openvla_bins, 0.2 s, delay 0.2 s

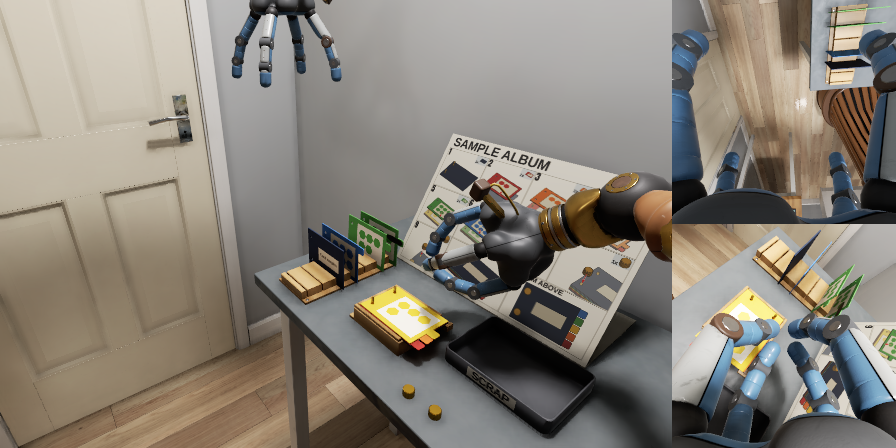R 173 63 689, -65 30 70, 71 -10 69, 21, tips 0 -21 179, 20 0 178, 0 20 178, -20 0 178. L -107 -320 875, 0 90 44, 97 10 -21, 195, tips 0 110 179, 110 0 179, 0 -110 179, -110 0 179. Base. Camera 496, 0 -89 -45

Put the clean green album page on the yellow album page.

124 120 140 150 129 111 29 128 128 128 128 128 128 128 128 128 128 128 128 128 128 128 128 128 128 255 128 128 128 128 128 128 128 128 128 128 128 128 128 128 128
